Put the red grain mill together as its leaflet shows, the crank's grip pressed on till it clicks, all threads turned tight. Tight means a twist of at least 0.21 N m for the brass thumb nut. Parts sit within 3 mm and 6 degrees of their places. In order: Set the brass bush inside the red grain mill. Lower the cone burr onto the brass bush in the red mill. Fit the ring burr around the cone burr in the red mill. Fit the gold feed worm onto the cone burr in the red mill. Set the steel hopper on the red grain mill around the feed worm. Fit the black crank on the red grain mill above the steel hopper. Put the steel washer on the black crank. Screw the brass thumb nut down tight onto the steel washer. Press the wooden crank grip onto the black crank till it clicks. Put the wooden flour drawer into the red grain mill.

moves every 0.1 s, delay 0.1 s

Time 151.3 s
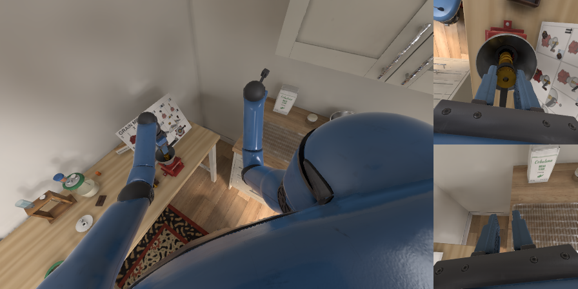C555 R549627411527564572594500465023e533647311 L425680366500600500426500567030e433626282

L499499496500538500500
L499499496500525500500
L499499496500519500500
L499499496500518500500
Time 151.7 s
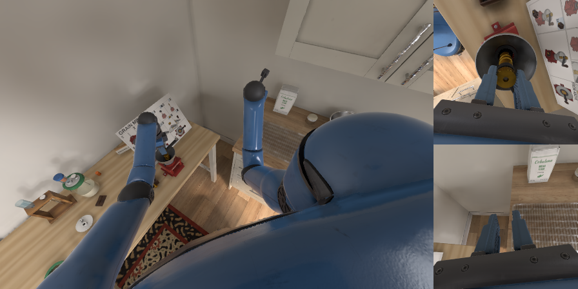C555 R548627411527564572594500465023e533647311 L425680366500600500467500594030e433626282

L499499496500518500500
L499499496500518500500
L499499496500518500500
L499499496500518500500
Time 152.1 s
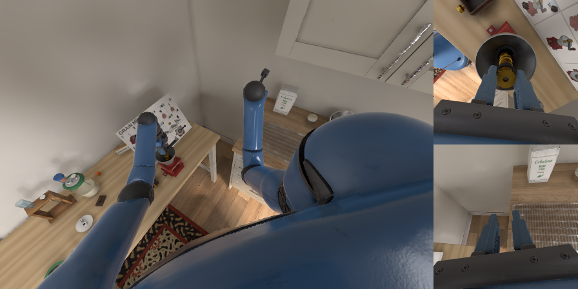C555 R548627411527564572594500465023e533647311 L425680366500600500494500600030e433626282

R500499497 L499500496500494500500
hold
R499500497
hold
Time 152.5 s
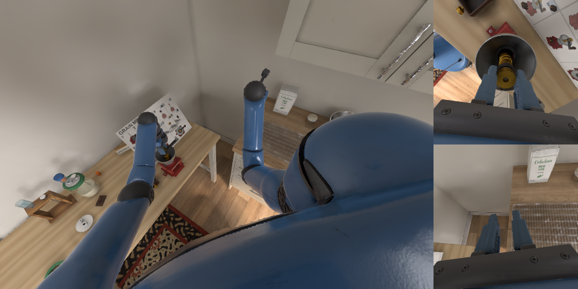C555 R549627411527564572594500465023e534647311 L425680366500600500493500600030e433626282

hold
L500500496500511500500
L500500496500522500500
L500500496500526500500
